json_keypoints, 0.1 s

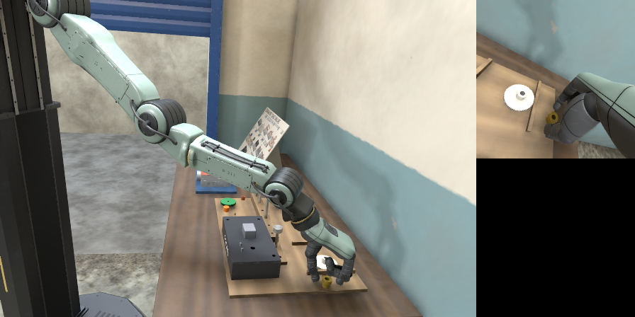R 841 -100 838, 3 1 -100, 100 7 3, 22, tips 19 28 149, 20 85 151, 8 53 89, -14 49 80. Base. Camera 748 -782 1343, -20 92 -32, 97 23 7
{"arm": {"points": [837.1, -101.2, 958.3, 820.0, -101.9, 837.8, 861.4, -98.8, 839.0], "thumb": [19.5, 28.1, 148.7], "index": [20.1, 84.7, 150.5], "middle": [8.1, 52.6, 89.3], "ring": [-13.5, 48.6, 79.7]}, "base": [0.0, 0.0, 0.000]}

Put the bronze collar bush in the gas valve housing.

{"arm": {"points": [837.1, -101.9, 957.6, 820.6, -102.7, 837.0, 861.4, -99.6, 838.3], "thumb": [19.4, 28.7, 148.7], "index": [20.0, 84.4, 150.5], "middle": [8.1, 52.6, 89.4], "ring": [-13.5, 48.6, 79.1]}}
